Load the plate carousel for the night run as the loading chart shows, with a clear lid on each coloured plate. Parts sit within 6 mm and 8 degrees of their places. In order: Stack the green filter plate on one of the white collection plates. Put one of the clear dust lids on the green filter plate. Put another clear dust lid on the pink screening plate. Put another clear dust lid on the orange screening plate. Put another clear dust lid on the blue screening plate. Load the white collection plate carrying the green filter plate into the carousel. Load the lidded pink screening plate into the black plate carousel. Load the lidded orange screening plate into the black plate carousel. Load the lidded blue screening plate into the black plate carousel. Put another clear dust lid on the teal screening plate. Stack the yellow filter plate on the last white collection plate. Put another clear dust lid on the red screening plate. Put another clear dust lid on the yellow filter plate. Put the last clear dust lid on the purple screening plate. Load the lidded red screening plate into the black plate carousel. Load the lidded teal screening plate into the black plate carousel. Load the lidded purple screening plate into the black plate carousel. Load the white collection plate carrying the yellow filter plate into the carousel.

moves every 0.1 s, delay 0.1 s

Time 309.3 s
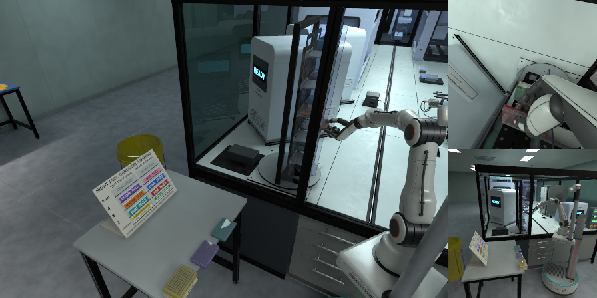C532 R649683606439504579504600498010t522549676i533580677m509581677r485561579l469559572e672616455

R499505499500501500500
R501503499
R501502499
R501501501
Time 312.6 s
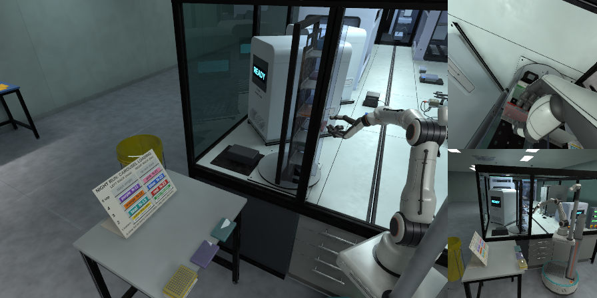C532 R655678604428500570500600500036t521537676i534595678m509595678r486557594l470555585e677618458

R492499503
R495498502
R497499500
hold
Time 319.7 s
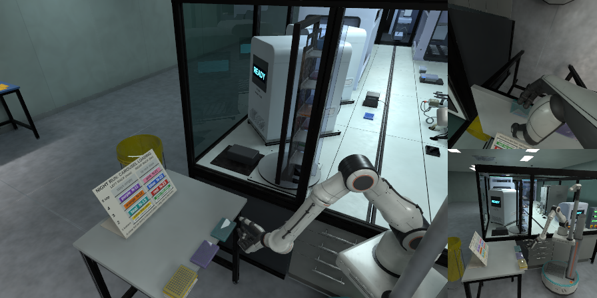C532 R514758477439501579501600500050t521531676i534602678m509602678r486557594l470555585e601637419

R493507499
R497503500
hold
hold
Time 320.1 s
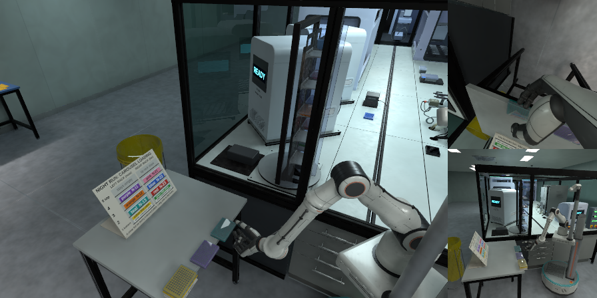C532 R511761476439500579500600500050t521531676i534602678m509602678r486557594l470555585e599639419

hold
hold
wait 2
R502499501
hold
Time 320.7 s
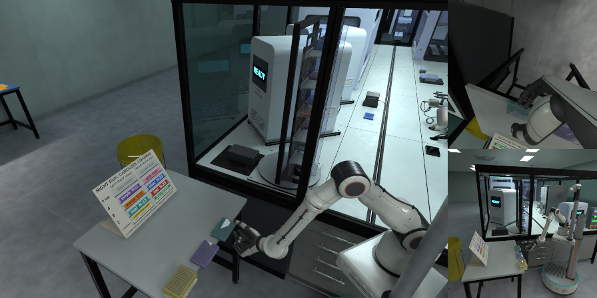C532 R511761476438500579500600500050t521531676i534602678m509602678r486557594l470555585e600639419

hold
hold
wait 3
R502508500t500505500i500495500m500495500
R502517499
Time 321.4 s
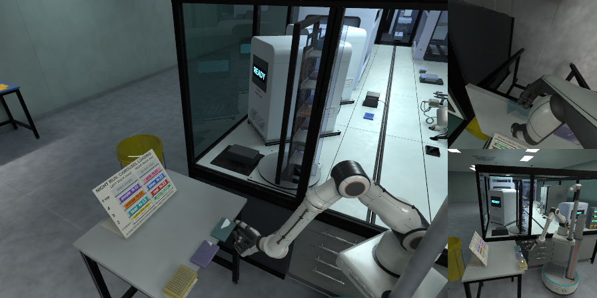C532 R512764477438500579500600500045t521533677i534599678m509599678r486557594l470555585e599640420

R501522500t500505500i500495500m500495500
R498521501t500504500i500496500m500496500
R492515505t500502500i500499500m500499500
R487506508t501510498i499495499m499495499r500500497l500501498
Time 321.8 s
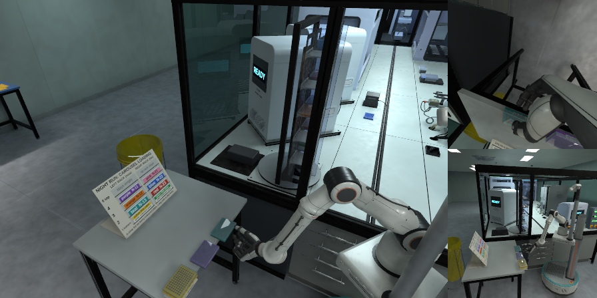C532 R510771478439500579500600501036t522537677i534595678m509595678r486557594l470555585e594647420

R486500509t500501500i500499500m500499500r500499500l501500500
R488500508t500506499i499496500m500496499r500500498l501500499
R491499506t499496501i500501501m500501501r500500502l501500501
R494499504l500500501
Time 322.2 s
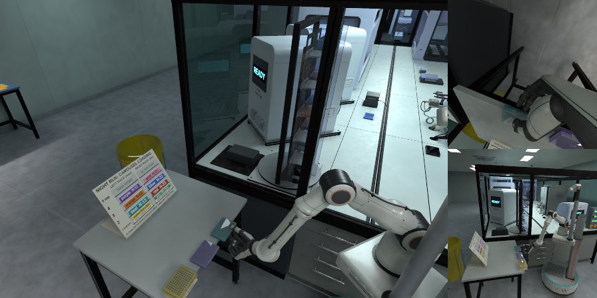C532 R504772481439500579500600500028t522542676i533592678m509592677r486557592l470555584e592650422

hold
Rm500501500
hold
Rt500505500i500494500m500494500
Rm500495500
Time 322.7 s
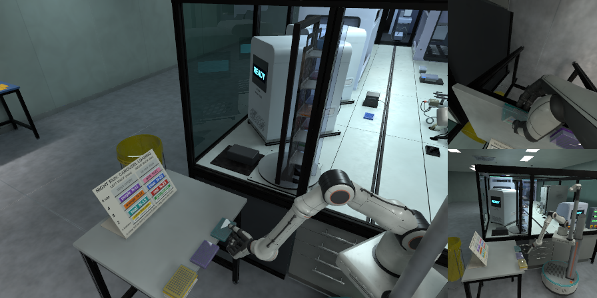C532 R503772481438500579500600500034t521539676i533594678m509594678r486557594l470555585e592650422

Rt500505500i500494500m500495500
Rt500504500i500494500m500494500
Rt500504500i500494500
Rt500504500i500493499m500494499
